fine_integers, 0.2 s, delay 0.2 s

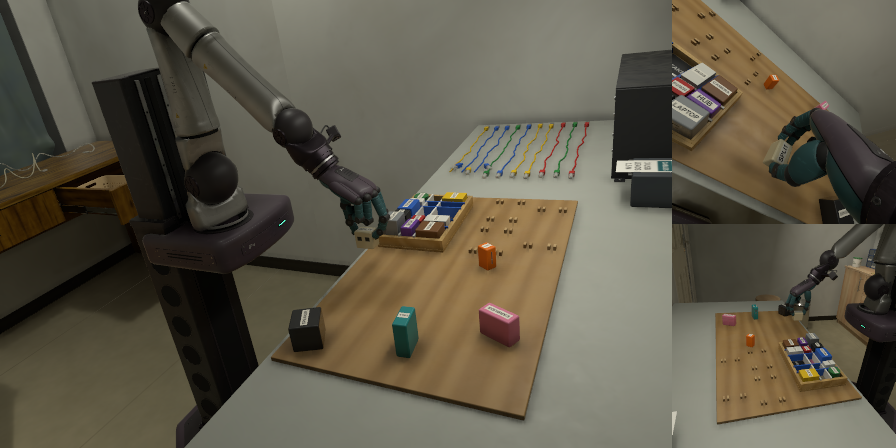R 426 1 892, 0 0 -100, 100 1 0, 34, tips 16 24 125, 22 73 126, 4 73 126, -10 40 66, -21 39 60. Base. Camera 861 -785 1300, -49 77 -40, 87 47 -17
42609,124,89193,-22150,-22277,81,3433,1615,2376,12545,2158,7340,12620,385,7279,12601,-980,4033,6635,-2144,3884,5996,0,0,0

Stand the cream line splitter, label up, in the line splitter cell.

42908,3078,89927,-23606,-20698,-8,1932,1635,3712,12290,2136,6694,12496,398,6746,12481,-996,4027,6566,-2129,3886,6015,0,5,0
